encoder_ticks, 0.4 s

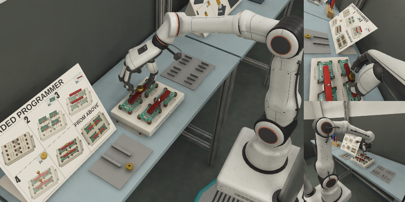R joints 10 2 111 24 56 -86, 588 32 98, 1 1 -100, 77 64 2, 47, tips 21 32 176, 34 100 178, 9 101 178, -14 57 94, -30 56 84. Torso joints 396. Base. Camera 20 961 1121, 34 -61 -71, -88 -48 0
2156,2065,3313,2326,2683,1070,47,21,32,176,34,100,178,9,101,178,-14,57,94,-30,56,84,396,0,0,2048

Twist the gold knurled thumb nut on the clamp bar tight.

2146,2077,3301,2325,2676,1082,47,21,32,176,34,100,178,9,100,178,-14,57,93,-30,55,84,396,0,0,2048
